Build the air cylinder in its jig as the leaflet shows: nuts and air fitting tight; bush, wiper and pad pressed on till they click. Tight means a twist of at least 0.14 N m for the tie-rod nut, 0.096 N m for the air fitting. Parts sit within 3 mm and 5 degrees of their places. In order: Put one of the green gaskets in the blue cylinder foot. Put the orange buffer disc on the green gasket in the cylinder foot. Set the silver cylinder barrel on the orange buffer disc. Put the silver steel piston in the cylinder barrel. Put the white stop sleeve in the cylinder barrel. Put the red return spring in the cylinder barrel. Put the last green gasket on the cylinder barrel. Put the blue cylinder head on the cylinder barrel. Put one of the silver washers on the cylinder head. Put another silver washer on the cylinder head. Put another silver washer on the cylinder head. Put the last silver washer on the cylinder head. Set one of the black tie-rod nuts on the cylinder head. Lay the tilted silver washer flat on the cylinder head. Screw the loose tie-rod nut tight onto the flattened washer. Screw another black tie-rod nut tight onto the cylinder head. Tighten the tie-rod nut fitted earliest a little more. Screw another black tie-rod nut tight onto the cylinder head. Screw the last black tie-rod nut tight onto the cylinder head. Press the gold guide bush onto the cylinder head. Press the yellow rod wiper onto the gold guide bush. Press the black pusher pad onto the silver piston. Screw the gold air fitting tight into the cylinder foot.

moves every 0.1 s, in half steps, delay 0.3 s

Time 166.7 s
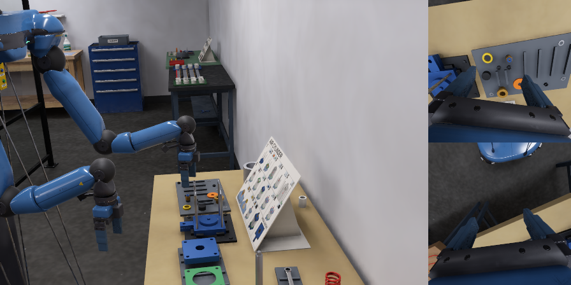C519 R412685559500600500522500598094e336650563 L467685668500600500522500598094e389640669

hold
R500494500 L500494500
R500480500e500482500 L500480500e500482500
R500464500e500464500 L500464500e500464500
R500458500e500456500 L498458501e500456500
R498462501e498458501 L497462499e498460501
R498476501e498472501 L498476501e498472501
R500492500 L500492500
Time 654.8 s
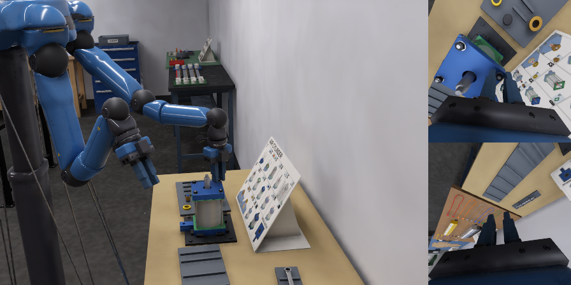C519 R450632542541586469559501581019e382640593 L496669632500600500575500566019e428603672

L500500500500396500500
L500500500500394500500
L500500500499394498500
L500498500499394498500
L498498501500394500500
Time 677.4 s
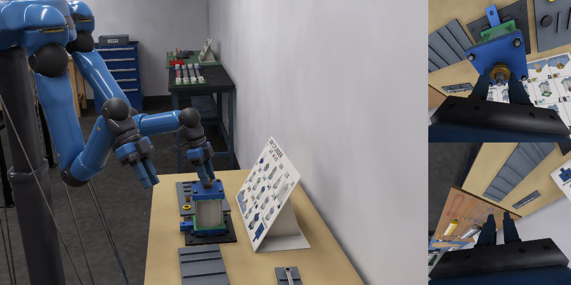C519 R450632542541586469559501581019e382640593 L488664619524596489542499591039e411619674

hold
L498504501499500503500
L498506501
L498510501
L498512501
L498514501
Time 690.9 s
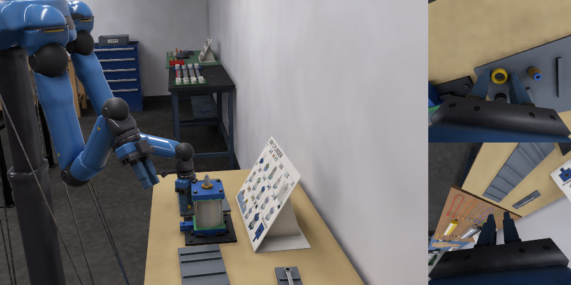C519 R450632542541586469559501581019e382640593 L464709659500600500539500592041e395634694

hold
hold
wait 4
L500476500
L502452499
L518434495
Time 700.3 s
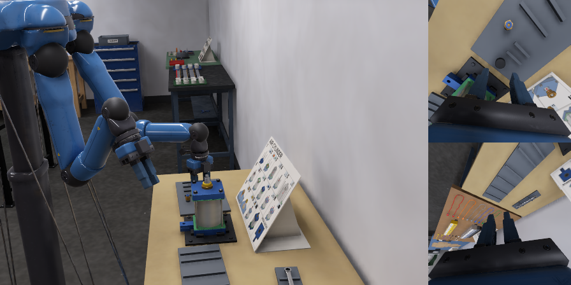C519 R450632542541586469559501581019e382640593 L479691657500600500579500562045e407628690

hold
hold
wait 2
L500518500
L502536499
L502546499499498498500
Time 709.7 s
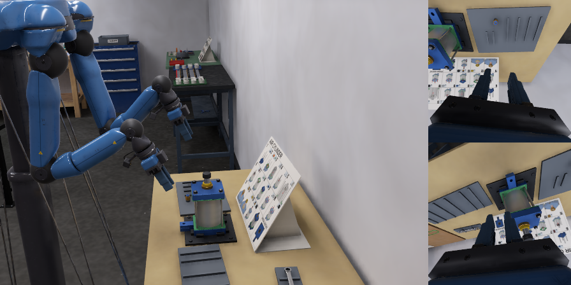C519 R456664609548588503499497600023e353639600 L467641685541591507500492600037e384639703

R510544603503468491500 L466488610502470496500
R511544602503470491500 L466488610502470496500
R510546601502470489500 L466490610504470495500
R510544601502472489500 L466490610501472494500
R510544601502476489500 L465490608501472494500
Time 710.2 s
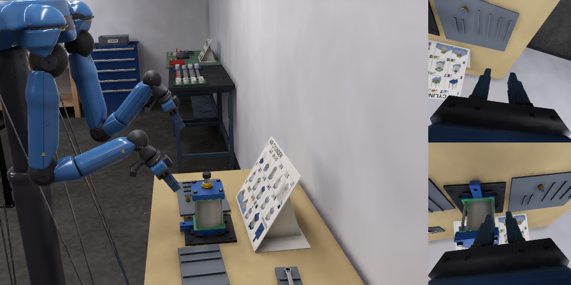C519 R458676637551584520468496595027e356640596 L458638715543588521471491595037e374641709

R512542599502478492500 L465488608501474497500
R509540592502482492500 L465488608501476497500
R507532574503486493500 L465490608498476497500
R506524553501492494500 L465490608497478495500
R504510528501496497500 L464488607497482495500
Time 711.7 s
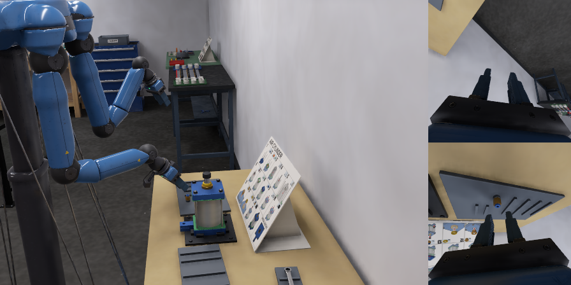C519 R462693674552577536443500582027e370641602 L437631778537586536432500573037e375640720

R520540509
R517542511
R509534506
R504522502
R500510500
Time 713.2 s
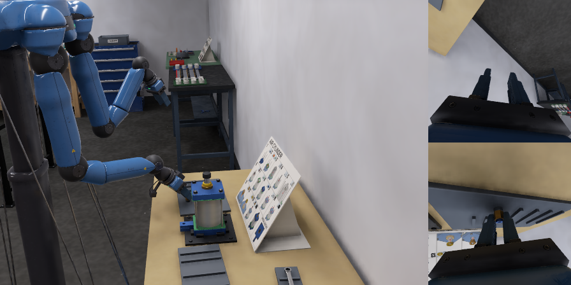C519 R466705677553576536443500582018e375641606 L437631778537586536432500573037e375640720

R499482498
R496466498500498500500
R486468490498494501500
R473478477498490501500
R458484453499484503500
R450490430499480503500
R459494412498474501500
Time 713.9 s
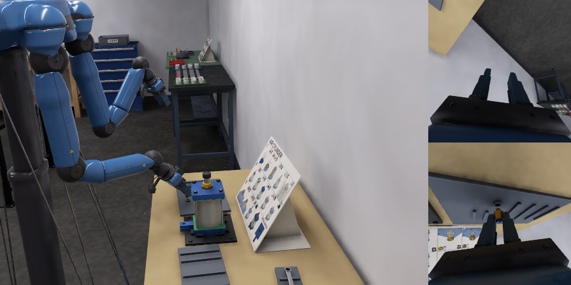C519 R464699675552577538441500581018e371641603 L437631778537586536432500573037e375640720

R476496401498472501500
R498498398500472500500
R517500398502472499500
R531502401502472499500
R539500406500476500500
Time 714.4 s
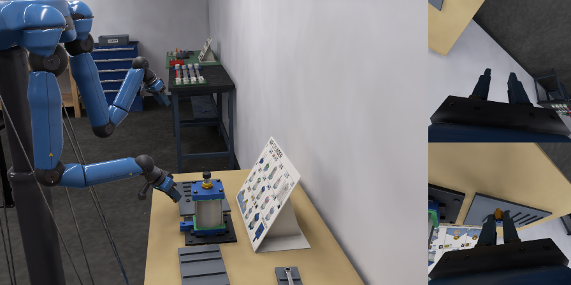C519 R455697656542578546426500567018e358640597 L437631778537586536432500573037e375640720

R535500418500482500500
R527500432500486500500
R519500445499490498500
R512498456499494498500
R505498475
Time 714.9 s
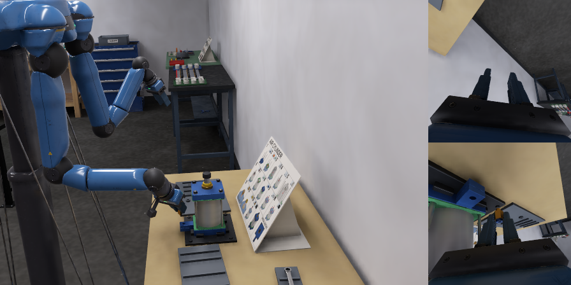C519 R462696630530577557412499548018e365641602 L437631778537586536432500573037e375640720

hold
hold
hold
hold
R499504498
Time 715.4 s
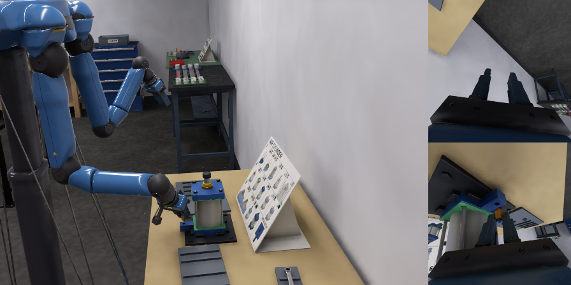C519 R465696621528577558410500543018e371641602 L437631778537586536432500573037e375640720

R501508497
R501510497
R502508499
R502508499
R500506500
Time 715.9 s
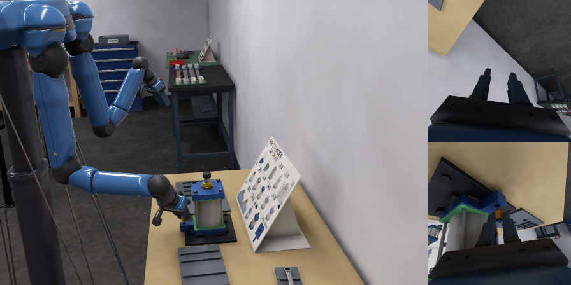C519 R465698620528577558410500543018e371641602 L437631778537586536432500573037e375640720

R500504500
R500506500
hold
R500500500
hold
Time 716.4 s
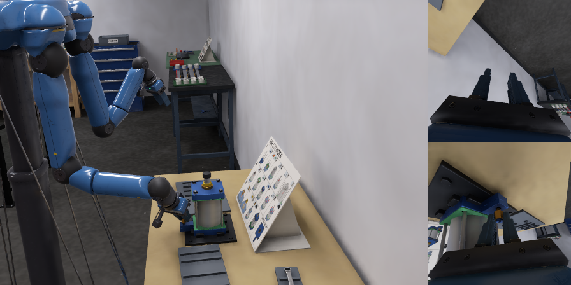C519 R465699620528576558410500543018e371641602 L437631778537586536432500573037e375640720

hold
hold
hold
hold
R502502503
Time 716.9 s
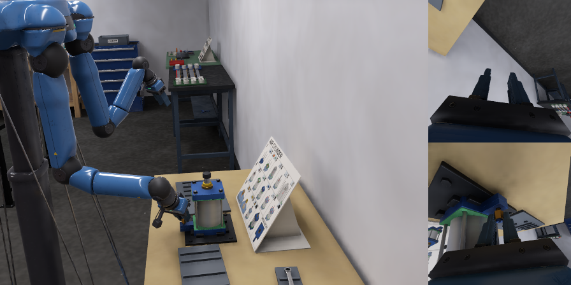C519 R465699620528577558410500543018e371641602 L437631778537586536432499573037e375640720

R502504506
R500504504
R499504503
R498504501
R499504498
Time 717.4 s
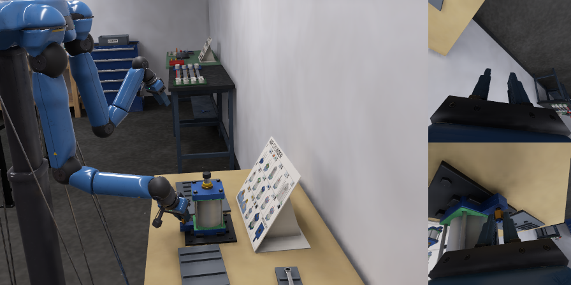C519 R465699620528577558410501543018e371641602 L437631777537586536432500573037e375640720

R499502498
R501498497
hold
R502498499
R504498502
R505498504
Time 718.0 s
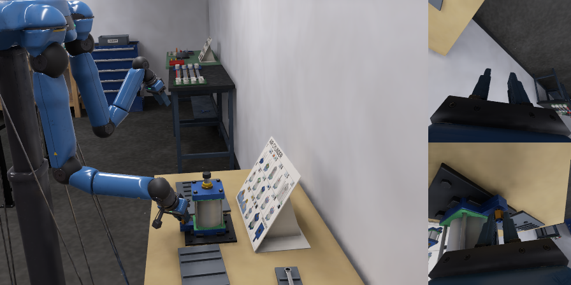C519 R465700620528577558410500543018e371641602 L437631778537586536432500573037e375640720

R503498505
R503498505
hold
R501498502
hold
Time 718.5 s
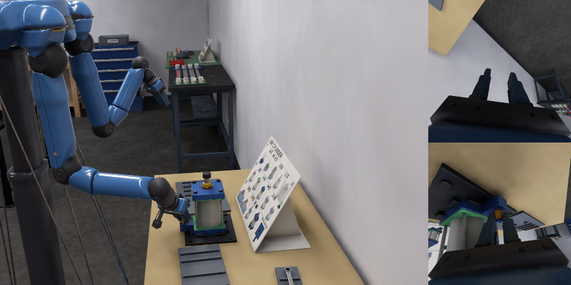C519 R465700620528577558410500543018e371641602 L437631777537586536432499573037e375640720

hold
hold
R501500502
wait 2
R501502502500500500506
R500502500500502500500
R502502499502522499500
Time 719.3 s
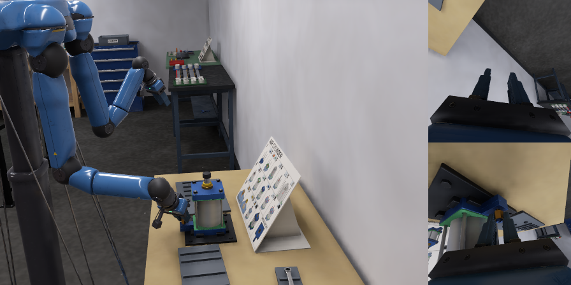C519 R465700620528577558410500543018e371641602 L437631778537586536432500573037e375640720

R504502500500546500500
R503504498500562500500
R505504497501570502500
R502504496501572502500
R502504496501564502500
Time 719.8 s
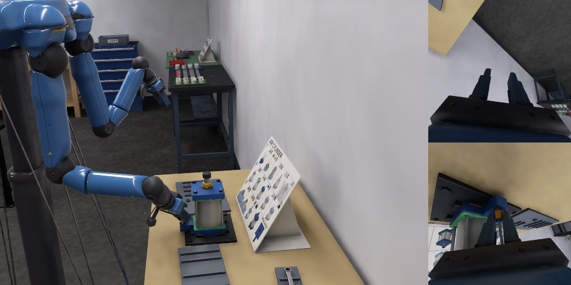C519 R465700620544577547427501568018e362641603 L437631778537586536432500573037e375640720

R502504496501558502500
R501504497501556502500
R500504496501554502500
R500504496501554502500
R500504496501556502500
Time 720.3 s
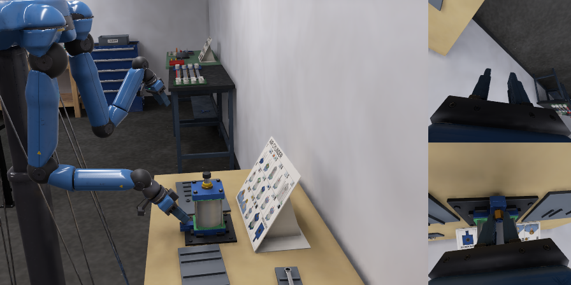C519 R466700618563577513479501598018e352639599 L437631778537586536432500573037e375640720

R500504496501556502500
R500504496501560502500
R498504494500574500500
R496504493500588500500
R497504495500580500500
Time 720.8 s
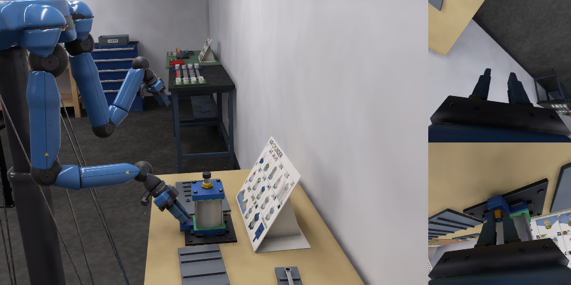C519 R466700617562577483526501597018e356640597 L437631778537586536432500573037e375640720

R495504496500564500500
R496504498502538499500
R497504499500514500500
hold
hold
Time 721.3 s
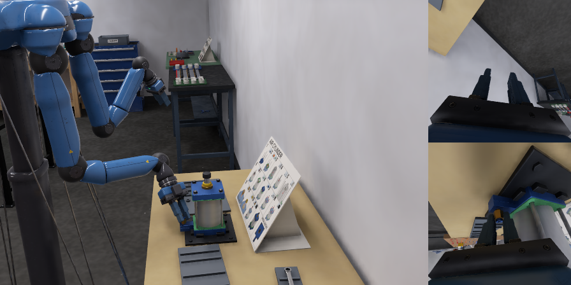C519 R465700616538577448581501559018e375641605 L437631778537586536432500573037e375640720

R500500500
R500496500
hold
hold
hold
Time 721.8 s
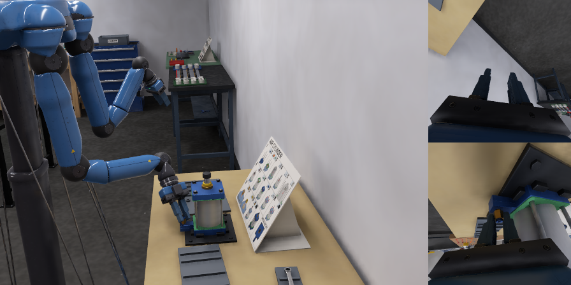C519 R465700616536577447582501557018e377641606 L437631778537586536432499573037e375640720

R498498501500500500490
R498500501500500500515
R498502501500500500507
hold
hold
R500500500500496500500
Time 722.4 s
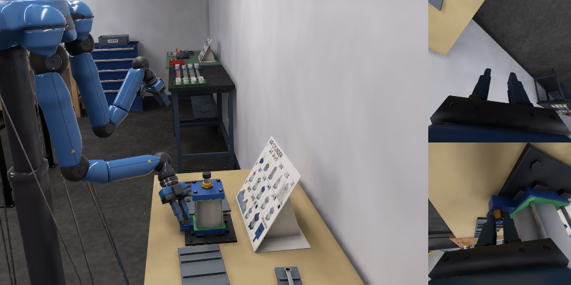C519 R465700616536576447582501557018e377641606 L437631778537586536432499573037e375640720

R503500501502478499500
R503500501502454499500
R503500501500430500500
R505500504500416500500
R503498505502418499500
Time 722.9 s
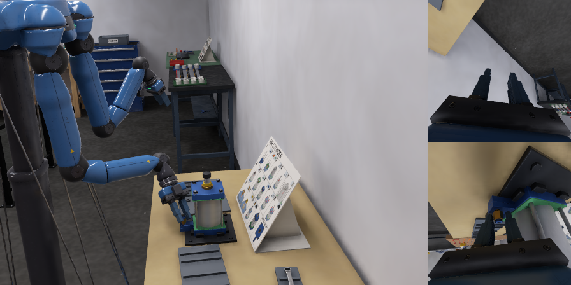C519 R466700617543577452575500567025e371641603 L437631778537586536432499573037e375640720

R502498506502430499500
R502500506500440500500
R502500506500442500500
R500500504500444500500
R499500503499446498500
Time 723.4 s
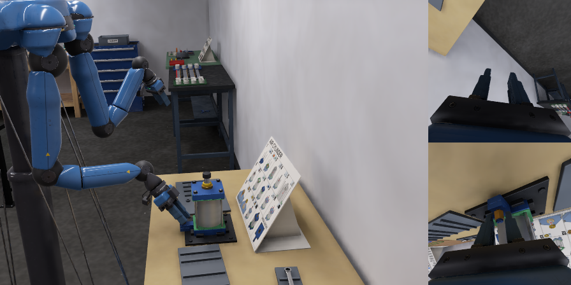C519 R466700618563577491514500599025e354640597 L437631778537586536432500573037e375640720

R499498506499444498500
R497498507500444500500
R499500506500438500500
R497502507500428500500
R497498507502424499500
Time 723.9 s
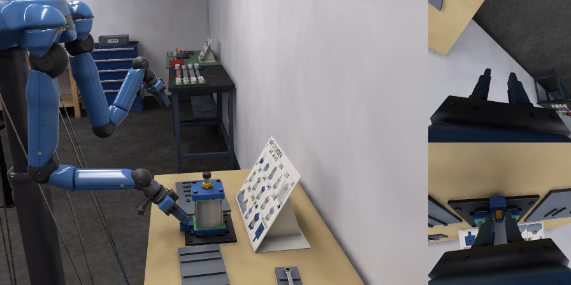C519 R466700619559577524462500593025e354640602 L437631778537586536432500573037e375640720

R496498505502432499500
R495498503500442500500
R497498502500464500500
hold
hold
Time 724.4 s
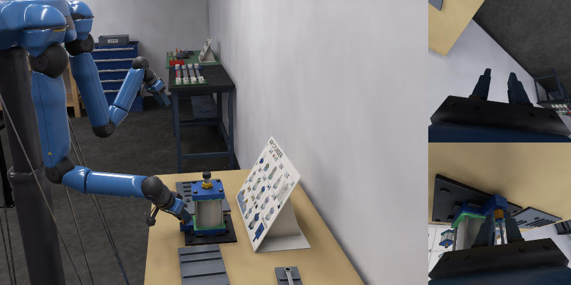C519 R465700620536576554417500556025e367641603 L437631778537586536432500573037e375640720

hold
hold
R500502500
hold
hold
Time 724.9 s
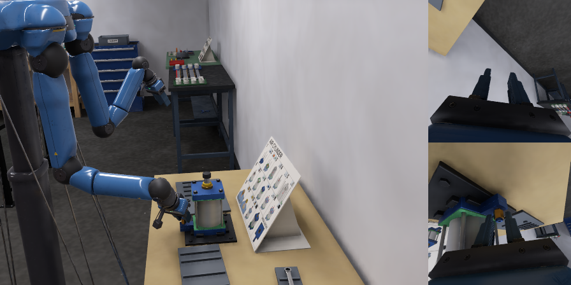C519 R465700621527576559410500543025e372641602 L437631778537586536432500573037e375640720

R498500501
hold
hold
R500498500500500500489
hold
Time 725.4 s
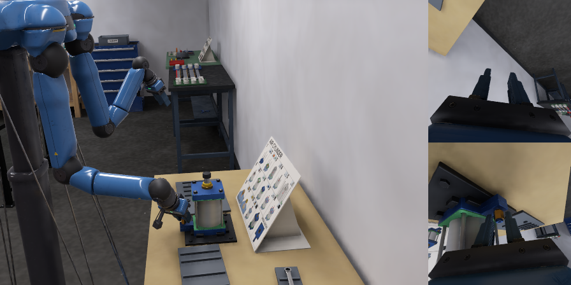C519 R465700621527576559410499543025e372641602 L437631778537586536432499573037e375640720

hold
hold
R498500501
hold
R500500500500510500500
R502500499500532500500
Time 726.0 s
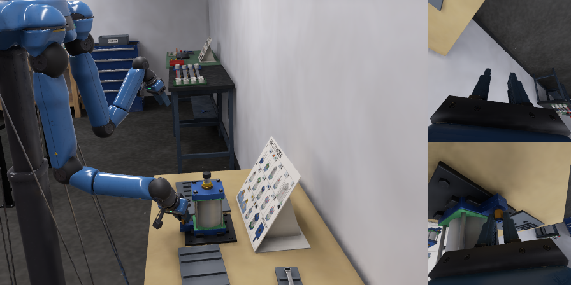C519 R465700621528576559410500543018e372641602 L437631778537586536432499573037e375640720

R503500498498552501500
R502502496498566501500
R503502493501574502500
R501502494501570502500
R500502496501562502500
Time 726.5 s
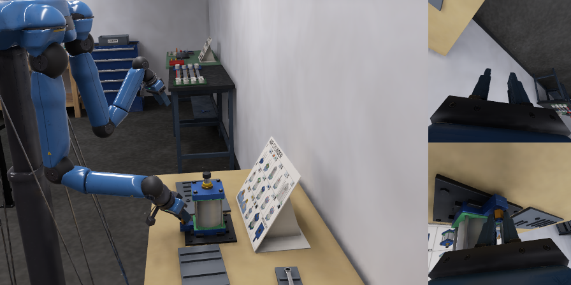C519 R466700620543577547426500567018e364641603 L437631778537586536432499573037e375640720

R500502496501556502500
R498502497501554502500
R498502497501554502500
R498502497501556502500
R498502497501558502500
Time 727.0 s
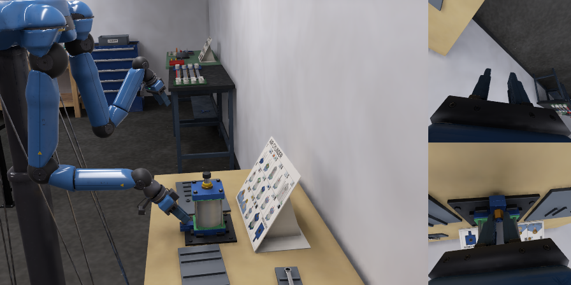C519 R467700619563577514478500598018e352639600 L437631778537586536432499573037e375640720

R497502495501558502500
R495502496501568502500
R494502494500584500500
R492500495500586500500
R493500497500572500500
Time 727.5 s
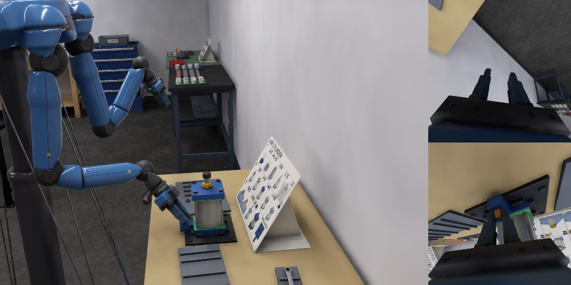C519 R467700617559577474540500592018e361641598 L437631778537586536432499573037e375640720

R494500499500548500515
R497500502500524500507
hold
hold
R500500500503488501500
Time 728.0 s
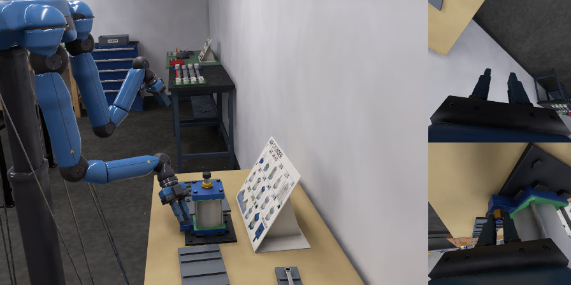C519 R465700616537576447582500557021e377641606 L437631778537586536432499573037e375640720

R503500501503466501500
R504500502500444500500
R505500504500424500500
R503500505500414500500
R502498506502424499500
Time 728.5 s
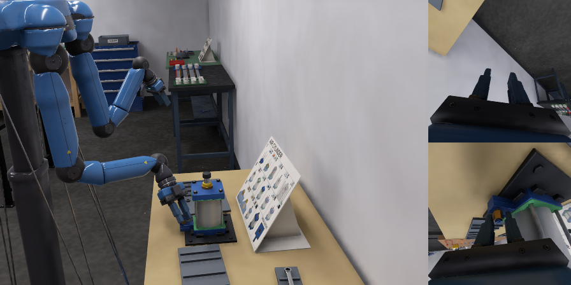C519 R466700617547577458567500575025e370641602 L437631778537586536432500573037e375640720

R500498507501436497500
R502500506499440498500
R502500506500442500500
R500500504500444500500
R498498504500446500500
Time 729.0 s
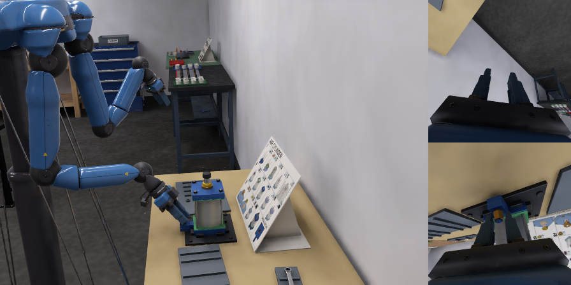C519 R466700618563577494510500600025e356640597 L437631778537586536432500573037e375640720

R498498504500444500500
R499498506501442497500
R497500507502434499500
R495500508500426500500
R497498507499426498500
